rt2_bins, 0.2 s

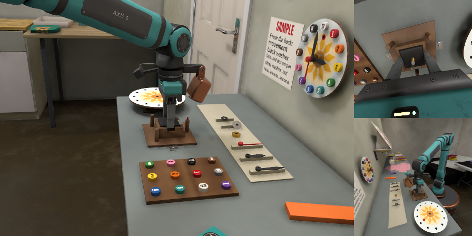R 532 246 48, 0 0 -100, 11 99 0, 55. Base. Camera 288 -531 414, 30 86 -41, 95 -31 5

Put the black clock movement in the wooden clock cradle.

0 128 128 128 128 128 128 94 128 128 128
